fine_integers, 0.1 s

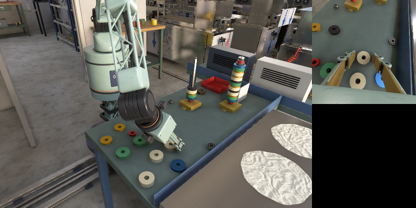R 821 -187 31, -10 57 -82, 98 18 0, 71. Camera 1252 -669 609, -63 58 -52, 67 74 2
82054,-18660,3111,-16826,-20114,-5354,7125

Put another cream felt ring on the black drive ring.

82074,-18667,3067,-16817,-20106,-5350,4626
